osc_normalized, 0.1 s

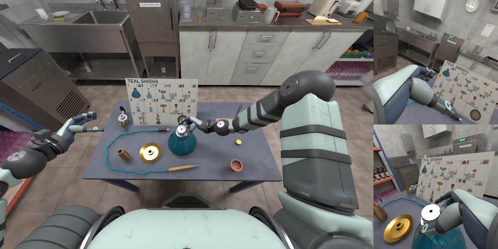R 461 25 885, -24 79 -56, 96 28 -1, 42, tips 12 2 105, 12 76 105, 5 36 62, -9 34 55. L 401 339 1030, 57 -73 -38, -78 -63 5, 81, tips 13 10 103, 18 -89 104, 3 -89 105, -11 -90 102. Base. Head 0 55. Camera 125 2 1406, 57 0 -82, 0 -100 0

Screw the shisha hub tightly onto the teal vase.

[0.013, -0.031, 0.033, 0.000, 0.000, 0.000, -0.05, 0.000, 0.000, 0.000, 0.000, 0.000, 0.000, 0.000, 0.000, 0.000, 0.000, 0.000, 0.000, 0.000, 0.000, 0.000, 0.000, 0.000, 0.000, -1.00, 0.000, 0.000, 0.000, 0.000, 0.000, 0.000, 0.000, 0.000, 0.000, 0.000, 0.000, 0.000, 0.000, 0.000, 0.000, 0.000, 0.000]
